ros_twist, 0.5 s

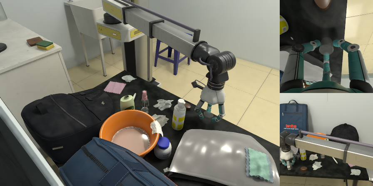R 360 940 782, 4 6 -100, -77 63 1, 39, tips 0 -27 147, 24 14 147, -24 14 147. Camera 920 1086 1343, -55 -53 -64, -67 74 -3

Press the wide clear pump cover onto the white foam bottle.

twist: {linear: {x: 0.000, y: 0.000, z: 0.000}, angular: {x: 0.00, y: 0.00, z: 0.00}}
gripper: {position: 0.019}
thumb: {thumb_x: 0.000, thumb_y: 0.014, thumb_z: -0.006}
index: {index_x: -0.018, index_y: -0.011, index_z: -0.009}
middle: {middle_x: 0.017, middle_y: -0.010, middle_z: -0.009}
